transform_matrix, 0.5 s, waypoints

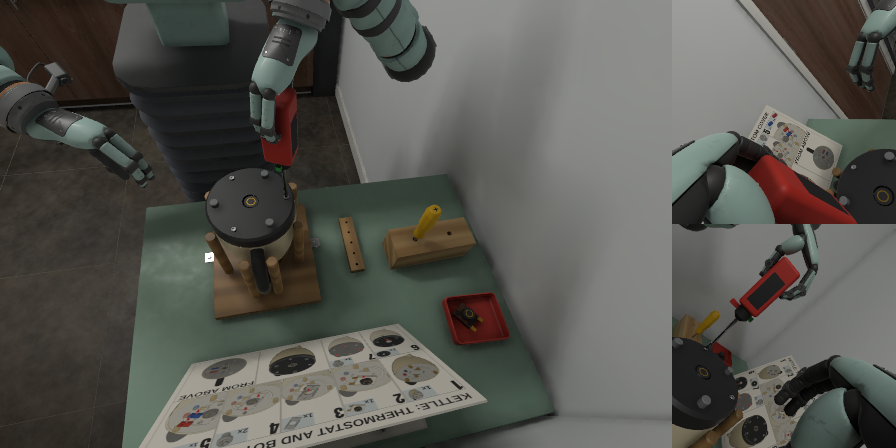R 405 -70 306, 24 34 -91, 52 75 42, 42, tips 13 12 105, 18 67 105, 4 66 105. L 411 140 390, -1 -2 -100, -87 49 0, 36, tips 10 -12 104, 18 -61 105, 3 -60 105. Base. Camera 740 130 693, -47 17 -87, 19 98 8
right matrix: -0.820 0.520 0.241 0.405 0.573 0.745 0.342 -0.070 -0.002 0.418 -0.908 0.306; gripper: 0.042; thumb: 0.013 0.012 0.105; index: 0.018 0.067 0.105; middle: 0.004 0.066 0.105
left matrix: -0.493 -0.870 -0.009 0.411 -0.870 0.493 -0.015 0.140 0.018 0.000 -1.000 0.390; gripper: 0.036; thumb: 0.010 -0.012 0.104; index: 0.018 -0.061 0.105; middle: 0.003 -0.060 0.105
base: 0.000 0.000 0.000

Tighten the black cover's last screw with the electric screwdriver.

right matrix: -0.820 0.520 0.241 0.405 0.573 0.745 0.342 -0.070 -0.001 0.418 -0.908 0.306; index: 0.018 0.066 0.105
left matrix: -0.188 -0.982 -0.004 0.412 -0.982 0.188 -0.013 0.143 0.014 0.001 -1.000 0.395; gripper: 0.020; thumb: 0.004 -0.046 0.094; index: 0.017 -0.039 0.098; middle: 0.004 -0.048 0.101
